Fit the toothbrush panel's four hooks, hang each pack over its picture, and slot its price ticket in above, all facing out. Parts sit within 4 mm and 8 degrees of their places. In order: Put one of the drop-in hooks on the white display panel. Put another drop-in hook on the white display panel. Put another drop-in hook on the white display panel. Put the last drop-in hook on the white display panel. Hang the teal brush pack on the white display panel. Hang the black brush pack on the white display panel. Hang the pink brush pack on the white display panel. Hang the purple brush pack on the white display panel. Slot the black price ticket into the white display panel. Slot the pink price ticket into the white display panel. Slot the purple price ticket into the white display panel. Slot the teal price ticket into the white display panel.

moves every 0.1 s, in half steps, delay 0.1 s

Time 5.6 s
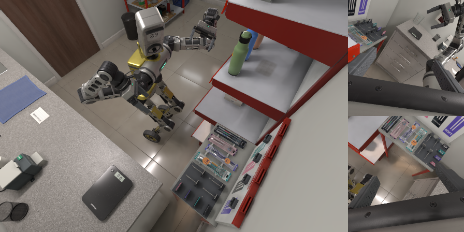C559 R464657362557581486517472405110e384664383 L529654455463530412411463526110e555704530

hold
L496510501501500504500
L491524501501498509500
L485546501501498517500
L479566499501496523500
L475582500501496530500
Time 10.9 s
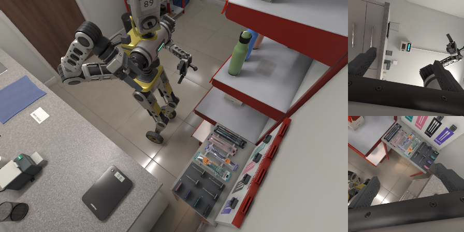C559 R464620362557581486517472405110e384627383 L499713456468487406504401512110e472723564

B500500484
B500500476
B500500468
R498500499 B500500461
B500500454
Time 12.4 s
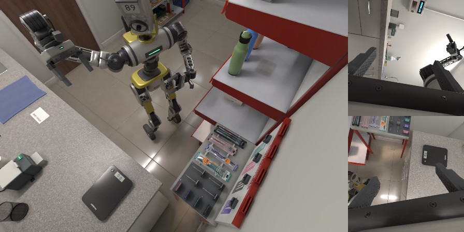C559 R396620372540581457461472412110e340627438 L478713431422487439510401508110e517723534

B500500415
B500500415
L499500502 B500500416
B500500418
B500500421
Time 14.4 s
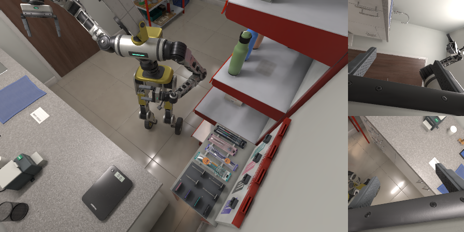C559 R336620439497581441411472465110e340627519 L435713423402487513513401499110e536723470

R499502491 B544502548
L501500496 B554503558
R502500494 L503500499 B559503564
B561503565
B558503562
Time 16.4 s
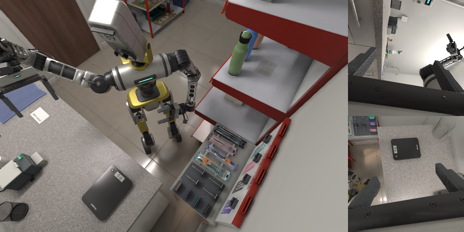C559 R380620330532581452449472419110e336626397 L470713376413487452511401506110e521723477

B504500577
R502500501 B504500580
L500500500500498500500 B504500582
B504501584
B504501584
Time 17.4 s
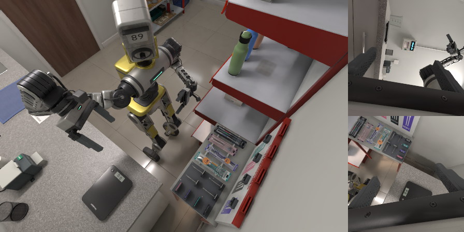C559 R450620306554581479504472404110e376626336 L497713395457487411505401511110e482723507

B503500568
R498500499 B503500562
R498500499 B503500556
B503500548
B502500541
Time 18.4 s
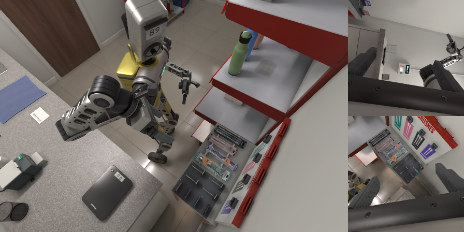C559 R491620312558581497535472411110e408626317 L506713412488487402502401513110e458723513

hold
hold
hold
hold
R504502501501498498500
R514506502505494497500
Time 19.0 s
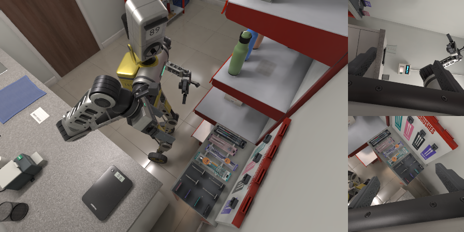C559 R490620312558581498535472411110e408627317 L506713412487487402502401513110e458723513

R526512504508490496500e507504492
R538516506511486491500e508506490
R547520509516482489500e512512483
R559524513521480486500e519516475
R569528514525478483500e522520471
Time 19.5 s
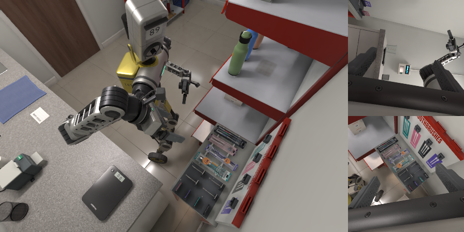C559 R500624314563576513544479413110e411629313 L506713412487487402502401513110e458723513

R576530519528478478500e525524470
R581530522533480475500e528530467
R585532522538482475500e532532466
R591534519540486473500e535536465
R594538516545494473500e537542466
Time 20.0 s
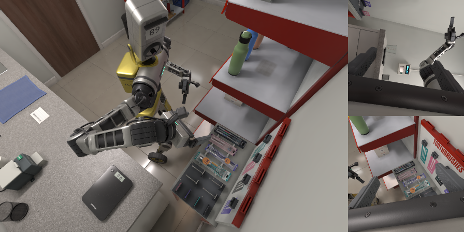C559 R521632319572553545557493418110e419637304 L506713412487487402502401513110e458723513

R595544512547500473500e540546467
R596556504547508478500e542548469
R595570498547518484500e545548473
R595588493547526492500e546552475
R589612491544530500500
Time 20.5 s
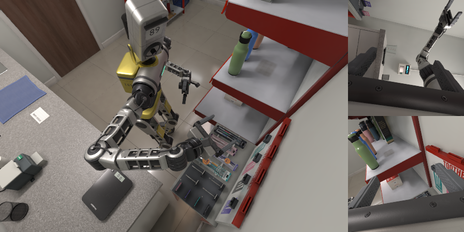C559 R546647321582515554552518416110e431650296 L506713412488487402502401513110e458723513

R580638493539534511500
R567664501532538523500
R547684509525538533500
R525692513516538541500
R503690509506536546500
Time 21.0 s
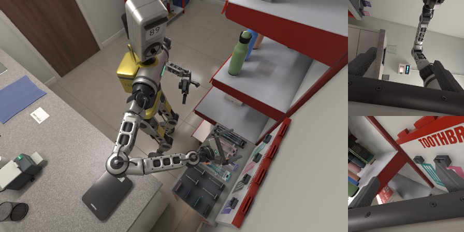C559 R564689321594518530517550415110e444666293 L506713412488487402502401513110e458723513

R480674502497534547500
R464654488491532546500
R454628474486532544500
R448606466483530541500
R442590466481526538500
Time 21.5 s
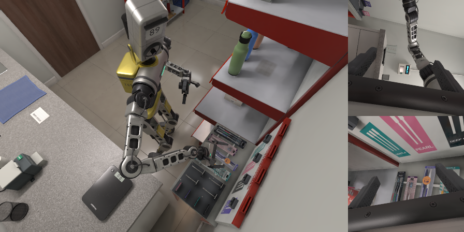C559 R557730318583556499471542414110e450673293 L506713412487487402502401513110e458723513

R437580467480524536500
R438568471481520532500
R442556477484518530500
R446544480485514527500
R451536484486512523500
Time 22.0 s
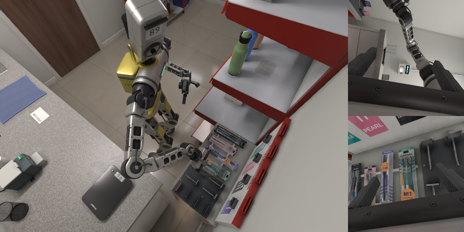C559 R541748311560575474446515417110e451675294 L506713412487487402502401513110e458723513

R458528486489510520500
R470520490493506515500
R479512493495504509500
R488506498496502505500
R496502501
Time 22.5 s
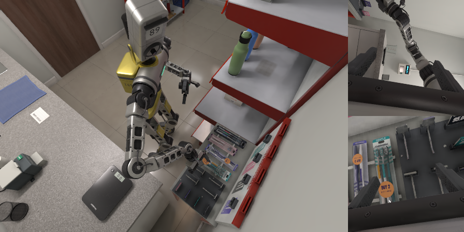C559 R532754308548580464439501421110e451677294 L506713412487487402502401513110e458723513

hold
hold
R501510496500502500460
R502520492500502500460
R505532491500500500460e514510502
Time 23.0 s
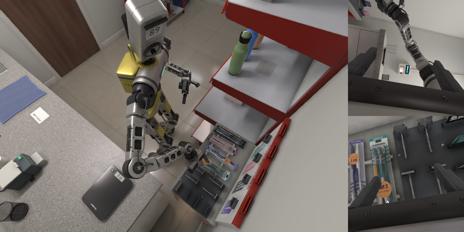C559 R532756307547581464439500421074e452678294 L506713412487487402502401513110e458723513

R508540490500500500472
R509538492
R506532494
R505518497
hold
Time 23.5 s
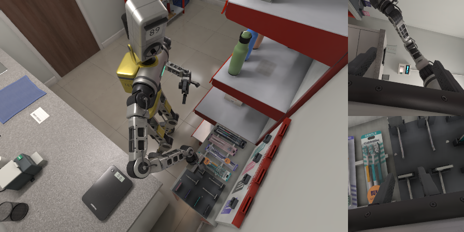C559 R533765305547581464439500421046e455682295 L506713412487487402502401513110e458723513

hold
R500498500500500500476
hold
hold
R500500500
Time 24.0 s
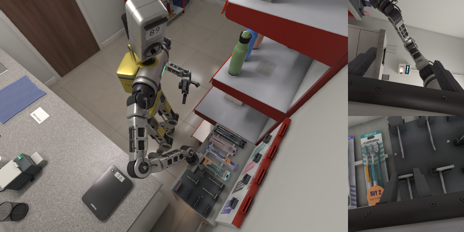C559 R533765305547581464439500421029e455681295 L506713412487487402502401513110e458723513

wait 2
R500482500
R499462502
R508440507
R518426514
R538420525499500502500
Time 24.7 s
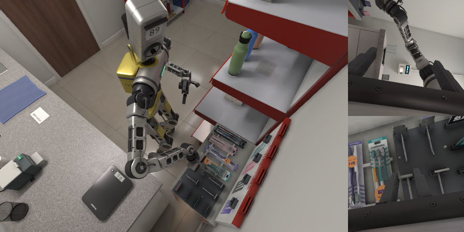C559 R535753307547581464439500421029e454677294 L506713412487487402502401513110e458723513

R556422535
R567424541501500503500
R567424541
R567424539
R567424539
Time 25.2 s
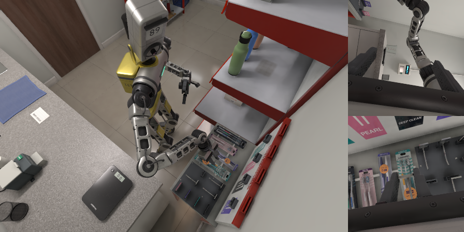C559 R552733317545582464439499421029e468679296 L506713412487487402502401513110e458723513

R567424539
R567426539
R570426538502500501500e579482530
R572426536
R574426533
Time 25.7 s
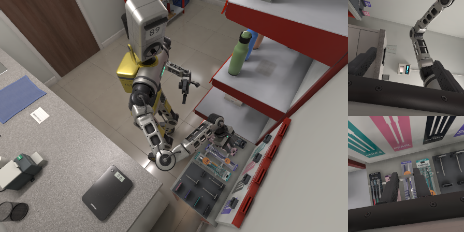C559 R570713327545582465439500421029e488676304 L506713412488487402502401513110e458723513

R574428531500498500500
R575428527
R578430526
R581430522
R582432519500500500500
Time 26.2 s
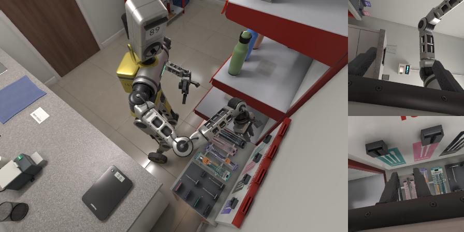C559 R591694334545583466439500421029e507668317 L506713412488487402502401513110e458723513

R578444511
R573462501
R556486489
R539504483
R520508485
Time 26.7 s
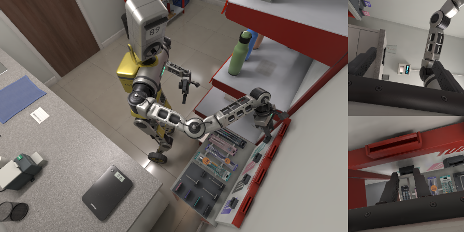C559 R607686334544583466439500421029e517660331 L506713412488487402502401513110e458723513

hold
hold
hold
R500506500502500501500
R499512502
R500516500501502503500
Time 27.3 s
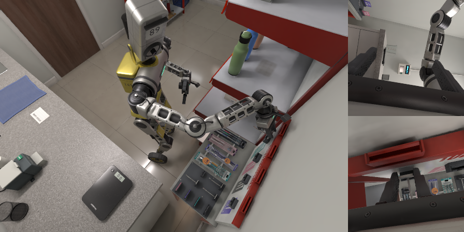C559 R608687334544583466439500421029e517661331 L506713412487487402502401513110e458723513

R500518500
R501522503500500500500
R500524500500500500504
R500524500500500500500
R500522500
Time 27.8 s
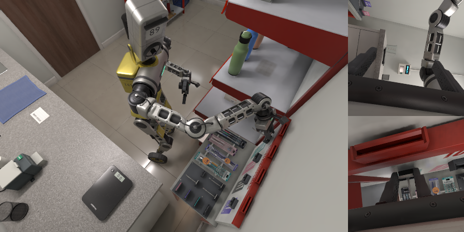C559 R608693334543583466439500421029e517664331 L506713412487487402502401513110e458723513

R500514500
hold
hold
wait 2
R500506500502500501517
hold
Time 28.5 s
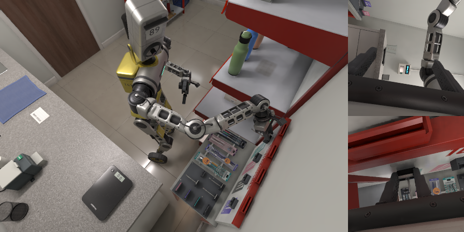C559 R608695334544583466439500421031e517665331 L506713412487487402502401513110e458723513

hold
hold
hold
hold
R491484503
R479470506
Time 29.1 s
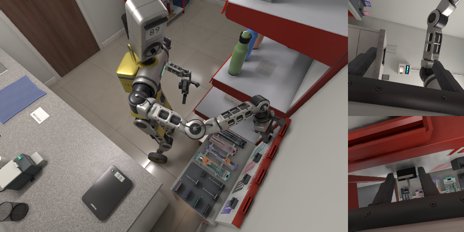C559 R608695334544583467439500421046e517665330 L506713412487487402502401513110e458723513

R451476495
R425496480
R407514463
R400524457
R399530456e417520425
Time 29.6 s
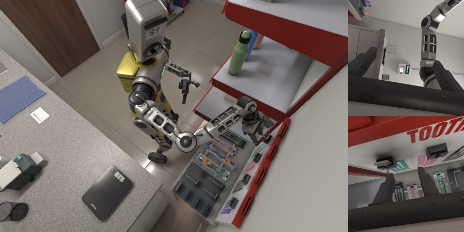C559 R588694328544583466439500421046e503669314 L506713412487487402502401513110e458723513

R400534457e411514431
R402542458
R404548458
R408554459
R413560459500500500500
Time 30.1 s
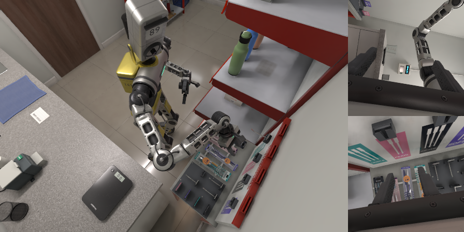C559 R563705317544583466439501421046e478672298 L506713412487487402502401513110e458723513

R416566460
R420570461
R421572464
R421572464
R423574464
